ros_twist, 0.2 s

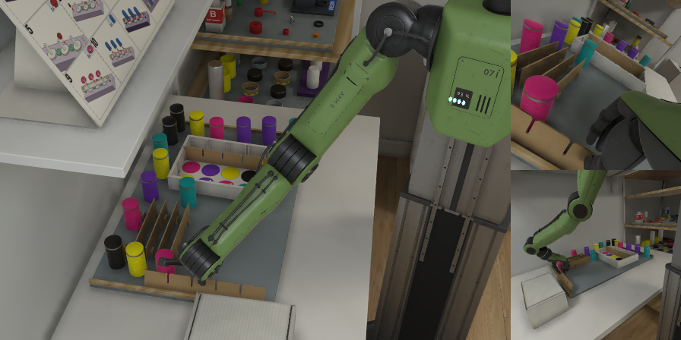R 333 -466 72, 1 -8 -100, -95 -31 2, 13, tips 15 33 124, 24 61 125, 6 61 125, -10 40 66. Base. Camera 1152 125 1293, -66 -36 -66, -49 87 0

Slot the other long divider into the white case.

twist: {linear: {x: -0.001, y: -0.002, z: -0.043}, angular: {x: 0.06, y: -0.03, z: 0.00}}
gripper: {position: 0.013}
thumb: {thumb_x: 0.000, thumb_y: 0.000, thumb_z: 0.000}
index: {index_x: 0.000, index_y: 0.000, index_z: 0.000}
middle: {middle_x: 0.000, middle_y: 0.000, middle_z: 0.000}
ring: {ring_x: 0.000, ring_y: 0.000, ring_z: 0.000}
cmd_vel: {linear: {x: 0.000, y: 0.000}, angular: {z: 0.00}}
